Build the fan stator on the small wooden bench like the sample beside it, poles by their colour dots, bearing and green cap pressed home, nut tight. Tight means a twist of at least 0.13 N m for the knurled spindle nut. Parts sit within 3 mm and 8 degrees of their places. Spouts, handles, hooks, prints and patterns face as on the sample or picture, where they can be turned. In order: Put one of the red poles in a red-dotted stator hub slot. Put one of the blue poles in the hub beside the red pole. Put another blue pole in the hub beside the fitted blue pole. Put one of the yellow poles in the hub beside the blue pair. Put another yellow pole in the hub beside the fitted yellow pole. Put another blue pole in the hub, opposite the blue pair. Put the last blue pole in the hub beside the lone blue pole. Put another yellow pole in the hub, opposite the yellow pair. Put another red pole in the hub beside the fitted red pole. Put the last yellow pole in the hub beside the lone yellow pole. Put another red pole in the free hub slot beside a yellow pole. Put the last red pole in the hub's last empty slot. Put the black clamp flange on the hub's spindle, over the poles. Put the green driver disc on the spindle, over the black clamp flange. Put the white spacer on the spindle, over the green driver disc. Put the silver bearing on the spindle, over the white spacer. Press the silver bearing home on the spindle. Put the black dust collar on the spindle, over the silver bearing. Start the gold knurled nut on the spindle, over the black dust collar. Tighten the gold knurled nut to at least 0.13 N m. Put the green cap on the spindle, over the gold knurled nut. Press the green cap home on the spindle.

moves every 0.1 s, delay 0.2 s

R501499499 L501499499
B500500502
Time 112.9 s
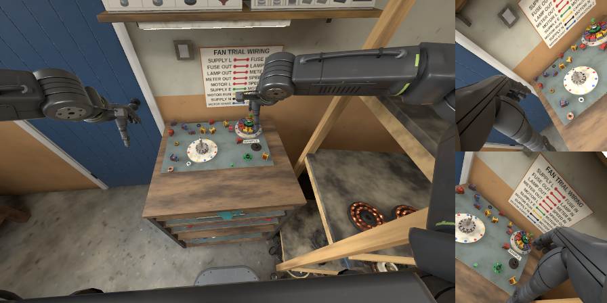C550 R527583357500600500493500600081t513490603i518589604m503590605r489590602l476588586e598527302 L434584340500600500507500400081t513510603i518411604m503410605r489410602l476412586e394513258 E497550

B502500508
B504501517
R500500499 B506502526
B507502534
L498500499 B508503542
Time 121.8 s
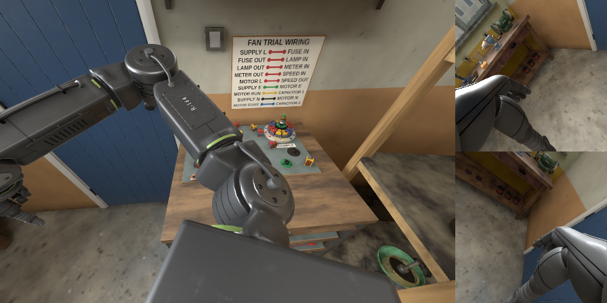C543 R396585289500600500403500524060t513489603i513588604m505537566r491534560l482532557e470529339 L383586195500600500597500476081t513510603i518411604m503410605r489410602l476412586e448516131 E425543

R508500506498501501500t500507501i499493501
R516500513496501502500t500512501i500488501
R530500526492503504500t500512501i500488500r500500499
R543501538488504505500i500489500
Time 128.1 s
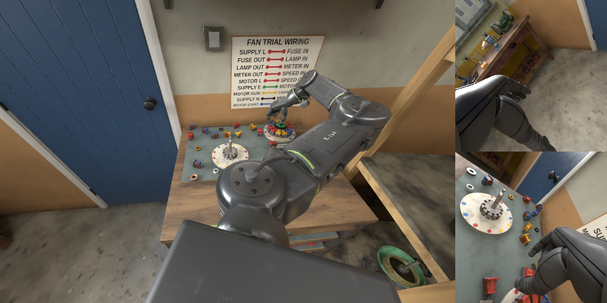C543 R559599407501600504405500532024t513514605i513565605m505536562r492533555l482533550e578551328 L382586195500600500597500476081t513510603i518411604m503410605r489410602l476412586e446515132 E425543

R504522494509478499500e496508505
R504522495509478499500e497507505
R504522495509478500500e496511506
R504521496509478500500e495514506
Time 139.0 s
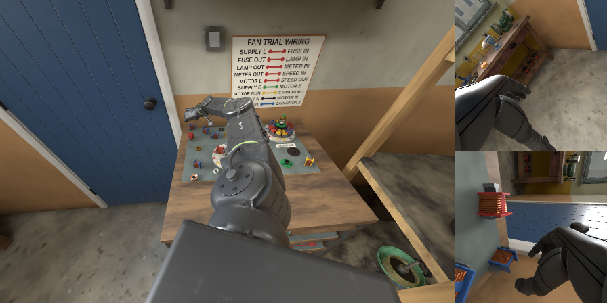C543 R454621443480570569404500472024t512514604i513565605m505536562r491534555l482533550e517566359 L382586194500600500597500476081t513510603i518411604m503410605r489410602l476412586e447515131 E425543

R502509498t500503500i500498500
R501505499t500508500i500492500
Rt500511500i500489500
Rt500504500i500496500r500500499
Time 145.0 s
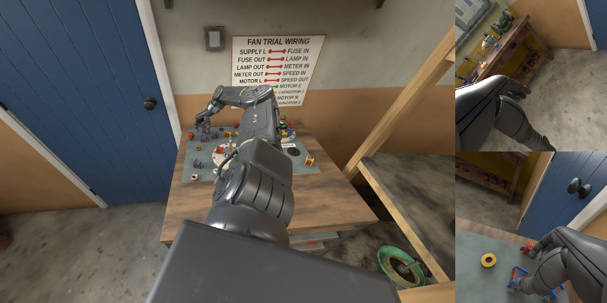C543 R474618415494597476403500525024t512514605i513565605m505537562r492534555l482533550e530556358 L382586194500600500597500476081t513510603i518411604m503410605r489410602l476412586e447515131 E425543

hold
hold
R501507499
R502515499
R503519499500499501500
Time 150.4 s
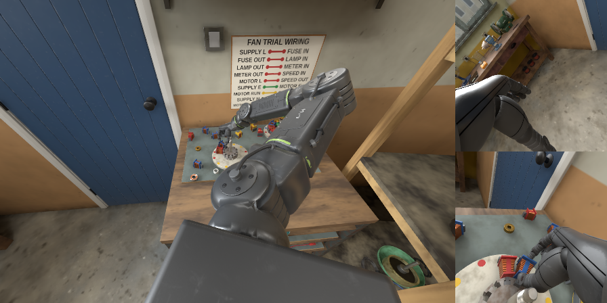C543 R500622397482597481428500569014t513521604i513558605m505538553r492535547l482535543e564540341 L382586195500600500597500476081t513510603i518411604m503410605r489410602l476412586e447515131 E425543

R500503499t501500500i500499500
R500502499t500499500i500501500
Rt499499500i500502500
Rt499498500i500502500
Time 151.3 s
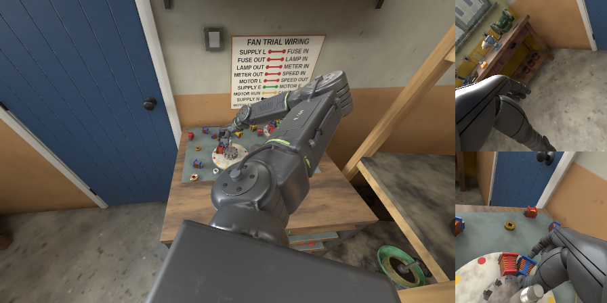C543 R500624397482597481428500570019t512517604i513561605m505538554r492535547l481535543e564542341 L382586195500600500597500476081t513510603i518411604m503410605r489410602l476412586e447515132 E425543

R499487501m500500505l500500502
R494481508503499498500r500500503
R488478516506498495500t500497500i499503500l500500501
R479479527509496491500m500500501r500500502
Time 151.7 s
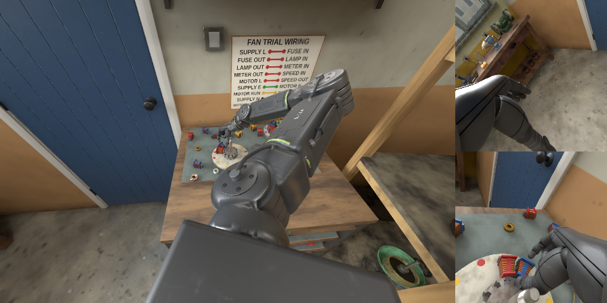C543 R499622397482597481428500569020t512516604i513562605m505536561r492534553l481533547e564541341 L382586195500600500597500476081t513510603i518411604m503410605r489410602l476412586e447515131 E425543

R473482536512495489500i500503500l501500501
R468486544514494488500l501500501
R466490548516494487500r500500501l500500501
R465494550516494487500l500500501
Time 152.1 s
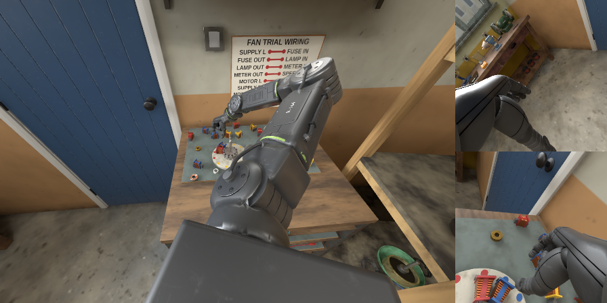C543 R493615407492599491425501566024t512514604i512565605m505536562r492534555l482533548e557537345 L382586195500600500597500476081t513510603i518411604m503410605r489410602l476412586e447515132 E425543

R466497549516494488500l500500501
R470501545515494489500
R474504540514495491500l500500501
R481509531512496493500
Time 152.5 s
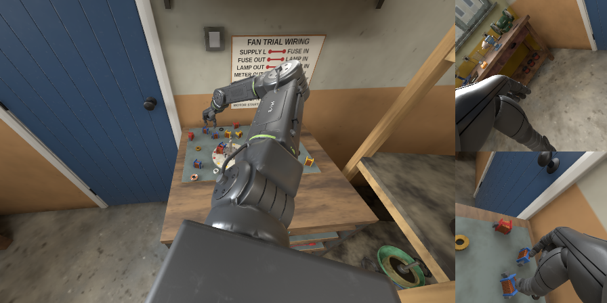C543 R482613423507600507420501560025t512514604i513565605m505536562r492534555l482533549e543540353 L382586195500600500597500476081t513510603i518411604m503410605r489410602l476412586e447515131 E425543

R487512522509498495500
R493513512506499497500
R497511506
R499507502
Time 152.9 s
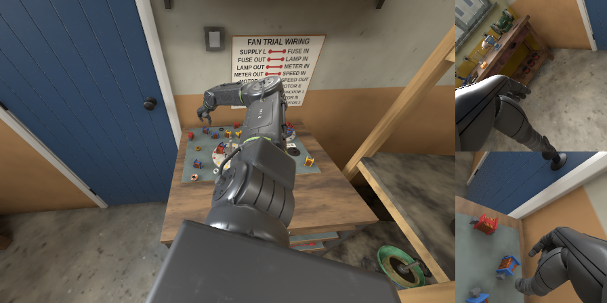C543 R475617433514597519418500557025t512514604i513565605m505536562r492534555l482533550e534550357 L382586194500600500597500476081t513510603i518411604m503410605r489410602l476412586e447515131 E425543

R500503500
hold
hold
hold
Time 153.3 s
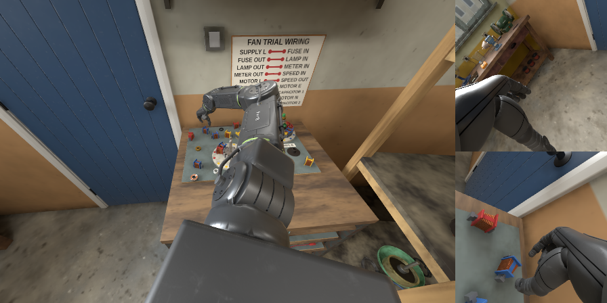C543 R475619434514597521418500557025t512514604i513565605m505536562r492534555l482533550e532553358 L382586194500600500597500476081t513510603i518411604m503410605r489410602l476412586e447515131 E425543

R501507498
R500514498500501500500
R500519498
R500517499500502500500
R500513499
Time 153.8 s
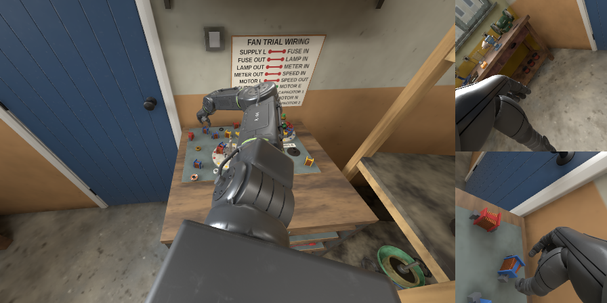C543 R474622434515597521418500557025t512514604i513565605m505536562r492534555l482533550e531554358 L382586194500600500597500476081t513510603i518411604m503410605r489410602l476412586e447515131 E425543

R500508499t501503500i500498500
R501505499t501508500i500492500
Rt500511500i500489500
Rt500502500i500499500
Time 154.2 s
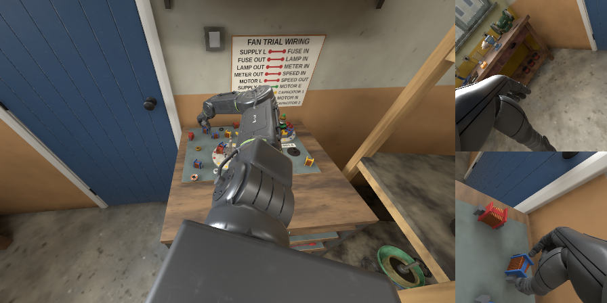C543 R474627434515597521419500559022t513515604i513564605m505536562r492534555l482533550e530556358 L382586194500600500597500476081t513510603i518411604m503410605r489410602l476412586e447515131 E425543

Rt500504499i501497499m500500499r500500499l501500499
Rt501506498i501494498m500500497r500500497l501500498
hold
Rt500507499i500493499m500500497l500500498
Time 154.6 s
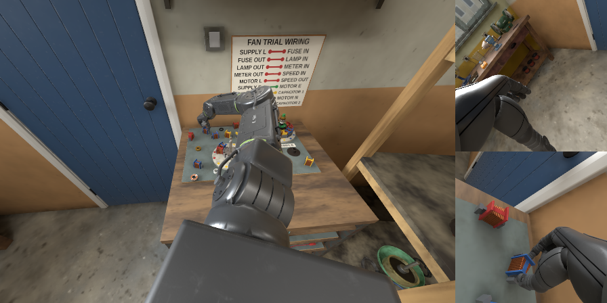C543 R474627434515597521419500559014t513521604i513559605m505536562r492534555l482533549e530557358 L382586194500600500597500476081t513510603i518411604m503410605r489410602l476412586e447515131 E425543

Rm500500497r500500498l500500498
R501495498i501493499r500500498
R501489498t500508498i501492498m500500497r500500498l500500498
R504480495500503500500t501509498r500500498
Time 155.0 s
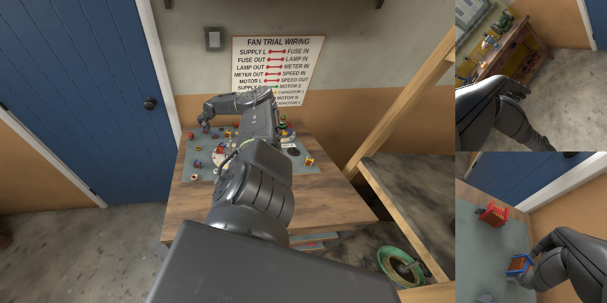C543 R474627434515597521419500559013t513521604i513558605m505536557r492534552l482533547e530557358 L382586194500600500597500476081t513510603i518411604m503410605r489410602l476412586e447515131 E425543

R508470490501508500500
R516464481501513499500m500500498r500500498l500501498
R525463471500518500500
R533467462500522500500
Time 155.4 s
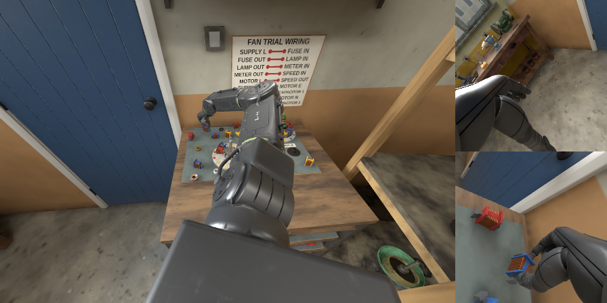C543 R476621433516597520422500562013t513521604i513558605m505536555r492534550l482533545e532553358 L382586194500600500597500476081t513510603i518411604m503410605r489410602l476412586e447515131 E425543

R538473456500524500500m500501499r500501499l500501499
R541480453500524500500
R543486451500524500500
R542491452499524500500
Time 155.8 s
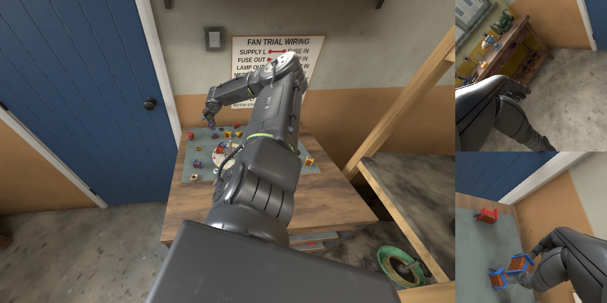C543 R486611421520596517438499579013t513521604i513558605m505537553r492534548l482535543e540536353 L382586194500600500597500476081t513510603i518411604m503410605r489410602l476412586e447515131 E425543

R540496455499522500500t500509498i501492499r499501499
R534502461499519500500
R527508469499515500500
R518512479499511499500
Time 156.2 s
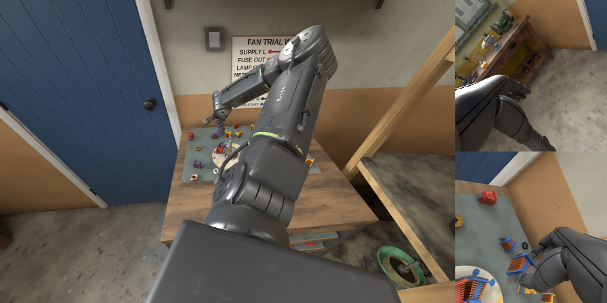C543 R499609407523597511460499592014t513522604i512558605m505537553r492535547l482535543e548524345 L382586195500600500597500476081t513510603i518411604m503410605r489410602l476412586e447515131 E425543

R511513488
R505511494
hold
R502502498500500500500
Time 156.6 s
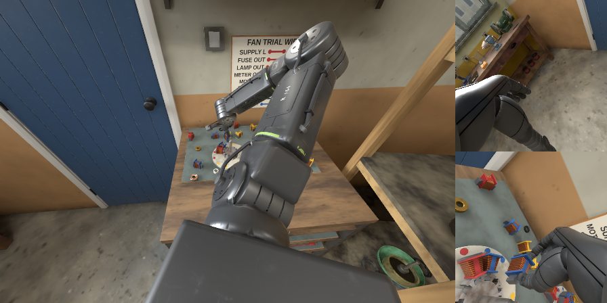C543 R505612400525597508471500596014t512522604i512558605m505537553r491536547l482535543e551522343 L382586195500600500597500476081t513510603i518411604m503410605r489410602l476412586e447515132 E425543

R501500499
hold
hold
hold
hold
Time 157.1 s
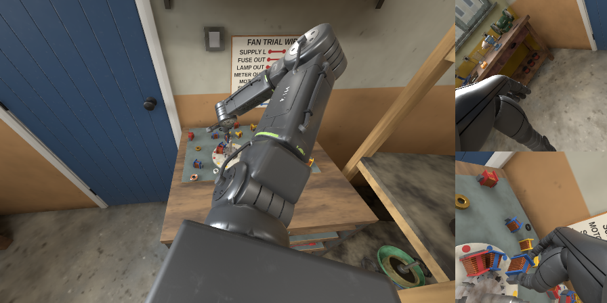C543 R505614400525597507471500596014t512522604i512558605m505537553r491536547l482535543e551523343 L382586195500600500597500476081t513510603i518411604m503410605r489410602l476412586e447515131 E425543

R500500499
R498501499
R497503499
R498504499
R499506499
R500506499
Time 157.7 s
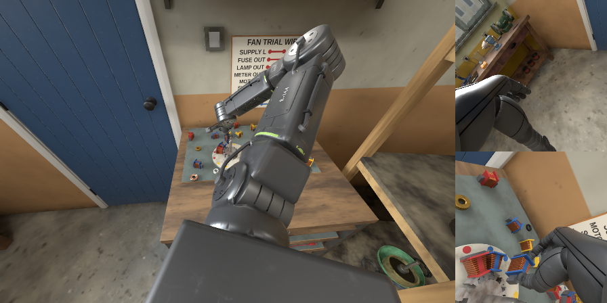C543 R505614400525597507471500596014t512522604i512558605m505537553r491536547l482535543e550523344 L382586195500600500597500476081t513510603i518411604m503410605r489410602l476412586e447515131 E425543

R501506499
R501505499
R501505498
R501504498
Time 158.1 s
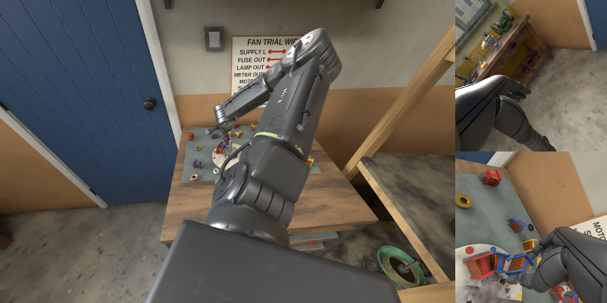C543 R504617400525597507471500596014t512522604i512558605m505537553r491536547l482535543e550525345 L382586195500600500597500476081t513510603i518411604m503410605r489410602l476412586e447515131 E425543

R501504498
R501504498
R501505498
R501506499
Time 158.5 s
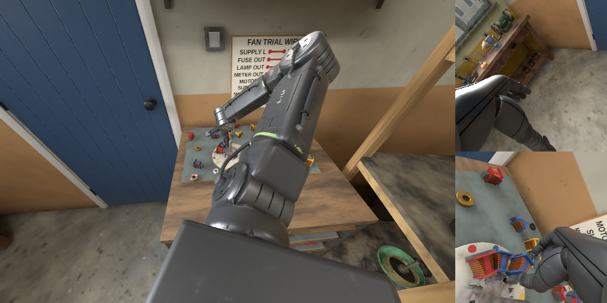C543 R504618400525597507471500596014t512522604i512558605m505537553r491536547l482535543e550526345 L382586195500600500597500476081t513510603i518411604m503410605r489410602l476412586e447515131 E425543

R500506499
R500506499
R500506499
R501506499
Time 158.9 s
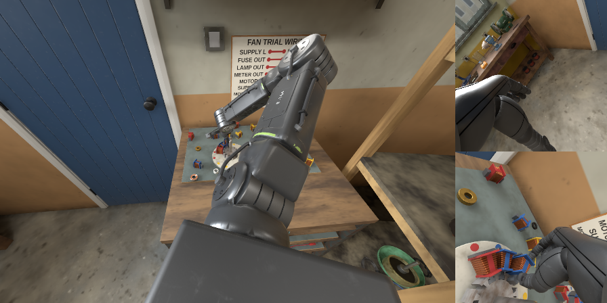C543 R504620400525597507471500596014t512522604i512558605m505537553r491536547l482535543e549527346 L382586195500600500597500476081t513510603i518411604m503410605r489410602l476412586e447515131 E425543

R501506499t500506499i501493498
R501505499t500502500i500498500
Rt500499500i500501500
Rt500499500i500502500
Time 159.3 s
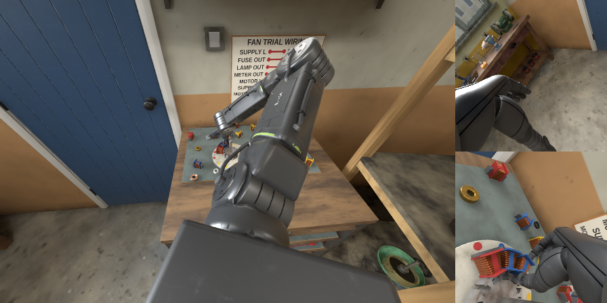C543 R504623400525597507471500596014t512521604i512558605m505537553r491536547l482535543e549529347 L382586195500600500597500476081t513510603i518411604m503410605r489410602l476412586e447515131 E425543

Rt500498500i500502500
Rt500498500i500502500
Rt500498500i500502500
Rt500498500m500499504r500498502l500499501
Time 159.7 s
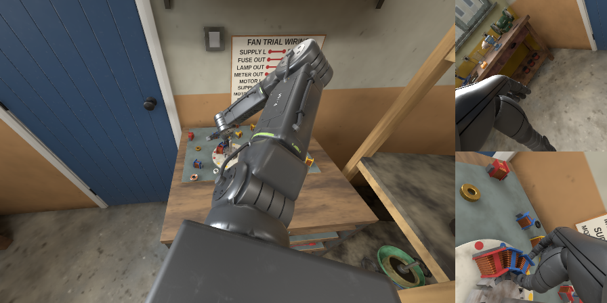C543 R504624400525597507471500596017t512519605i512560605m505537553r491536547l482535543e548529347 L382586195500600500597500476081t513510603i518411604m503410605r489410602l476412586e447515131 E425543

Rt500498500m500499506r500499505l500498504
R501496500m500499506r500499505l500499503
R500489501m500500505r500500503l501498503
R500483505500495500500r500500502l501499504
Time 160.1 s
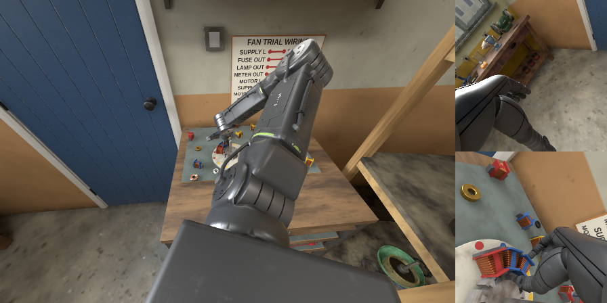C543 R504624400525597507471500596020t512517604i512562605m505536558r491534550l481534545e548529347 L382586195500600500597500476081t513510603i518411604m503410605r489410602l476412586e447515131 E425543

R500480510500488500500m500501502r500500502
R501482516500481500500
R501486520500476500500m500500501r500500502
R502489523500475501500t500497500i500503500
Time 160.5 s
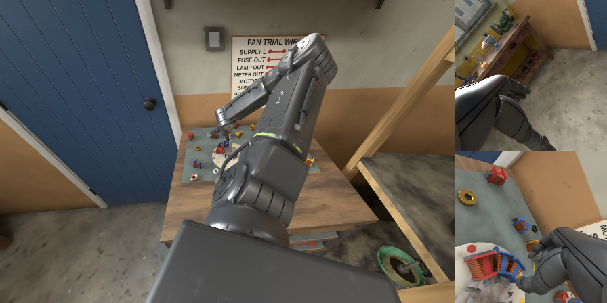C543 R504619402525597509464500593020t512517604i512562605m505537562r491534554l482532549e549527346 L382586195500600500597500476081t513510603i518411604m503410605r489410602l476412586e447515131 E425543

R502492524500474501500
R503494525500474501500i500502500
R504495526501474500500
R503495527501475501500
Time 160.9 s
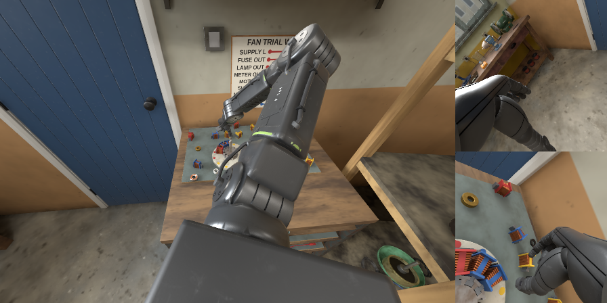C543 R504616410521597515440501580024t512514604i512565605m505536562r491534555l482533550e548523345 L382586195500600500597500476081t513510603i518411604m503410605r489410602l476412586e447515131 E425543

R503497527501475501500t501500500
R502499526501475501500
R503504523500476501500
R504508518500480500500
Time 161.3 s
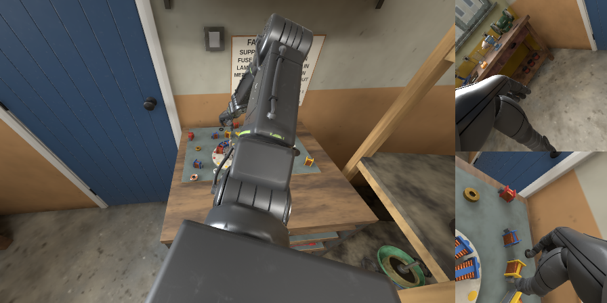C543 R504615419516597521420500560024t512514604i512565605m505536562r491534555l482533550e534518348 L382586195500600500597500476081t513510603i518411604m503410605r489410602l476412586e447515132 E425543

R504512511
R502511505
hold
hold
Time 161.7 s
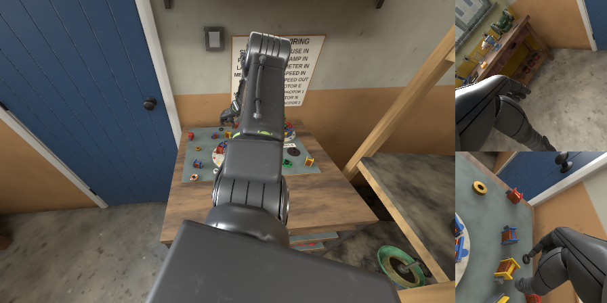C543 R505618425511597523409500542024t513514604i512565605m505536562r491534555l482533550e527525352 L382586194500600500597500476081t513510603i518411604m503410605r489410602l476412586e447515131 E425543

hold
hold
R501507499500501500500
R501515499500502500500
R501519499500503500500
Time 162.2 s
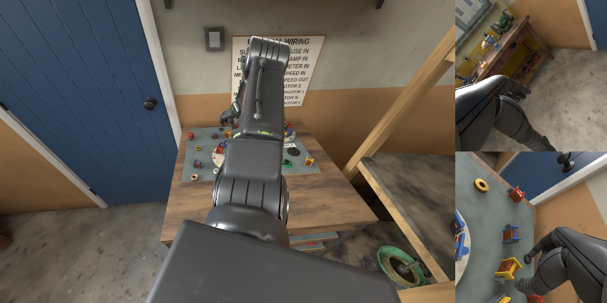C543 R505619425511597524409500542024t513514604i512565605m505536562r491534555l482533550e527527353 L382586194500600500597500476081t513510603i518411604m503410605r489410602l476412586e447515131 E425543

R502518499
R501513499
R501509499t500503500i500497500
Rt500508500i500491500
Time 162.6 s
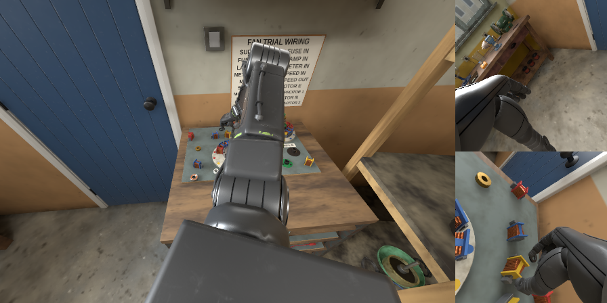C543 R505624425512597523410500544024t513514604i512565605m505536562r491534555l482533550e528530354 L382586194500600500597500476081t513510603i518411604m503410605r489410602l476412586e447515131 E425543

R501502499t500504500i500495500
Rt500506499i501494499m500500499r500500499l500500499
R501500499t500510498i501491498m500500497r500500497l501500498
Ri501491498
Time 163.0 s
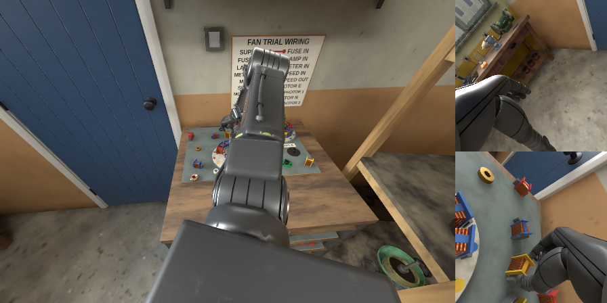C543 R505627425512597523410500544016t513519605i512559606m506536562r491534555l482533550e529532355 L382586194500600500597500476081t513510603i518411604m503410605r489410602l476412586e447515131 E425543

Rm500500497r500500498l501500498
Rt501508498m500500497r500500498l501500498
Rr500500498l500500498
R501495498m500500497r500500498l500500498
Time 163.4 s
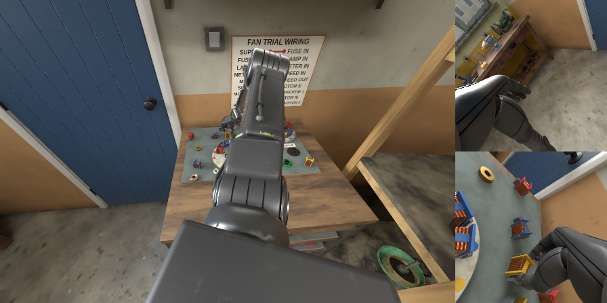C543 R505627425512597523410500544014t512521604i513558605m506536559r491534552l483533548e529532355 L382586195500600500597500476081t513510603i518411604m503410605r489410602l476412586e447515131 E425543

R501489498
R501483498500504500500m500500497r500501498l500501498
R501480497500511500500
R501479494500517500500
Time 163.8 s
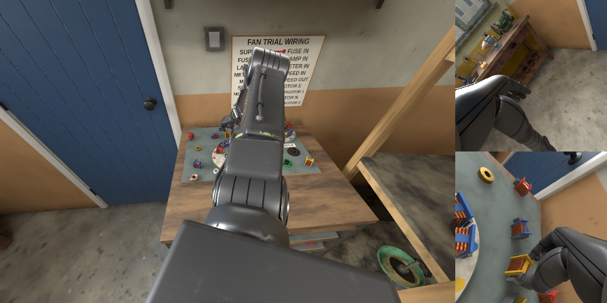C543 R505626425512597523410500544013t513521604i513558605m506537556r492534550l482533545e529532355 L382586194500600500597500476081t513510603i518411604m503410605r489410602l476412586e447515131 E425543

R501479492500522500500m500501499r500501498l500501499
R502480490500524500500
R502482488500524500500
R503484486500524500500
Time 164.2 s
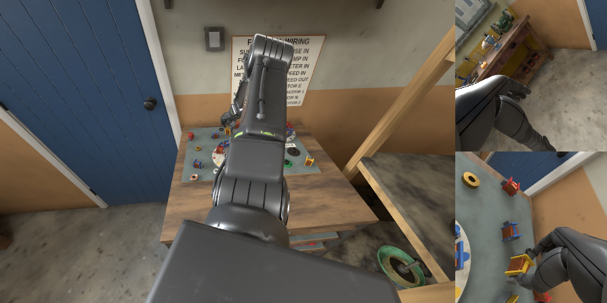C543 R506620424515597521418500557014t513521604i513558605m506537553r492535548l482534544e529525352 L382586194500600500597500476081t513510603i518411604m503410605r489410602l476412586e447515131 E425543

R504486484500524500500
R504487482500524500500
R504489482500524500500
R504489482500524500500
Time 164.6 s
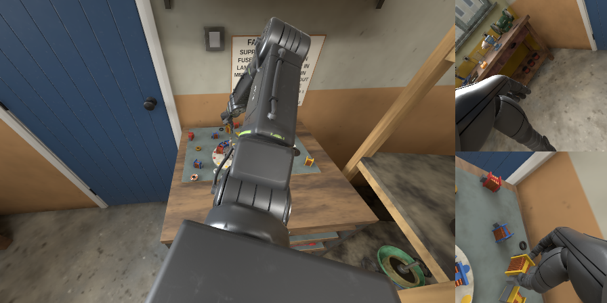C543 R507615421520597516437500577014t513521604i513558605m506537553r492535547l482534543e535520348 L382586195500600500597500476081t513510603i518411604m503410605r489410602l476412586e447515131 E425543

R504491482500525500500
R504492481500525500500
R505493480500525499500
R505494480500524499500
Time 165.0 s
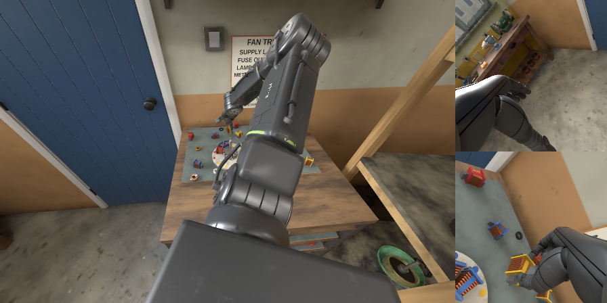C543 R508612415523597510460500592014t513521604i513558605m506537553r492535547l482534543e542519345 L382586195500600500597500476081t513510603i518411604m503410605r489410602l476412586e447515131 E425543

R505494480500524500500
R505496481500524500500
R505497481500524500500
R505500481500523500500
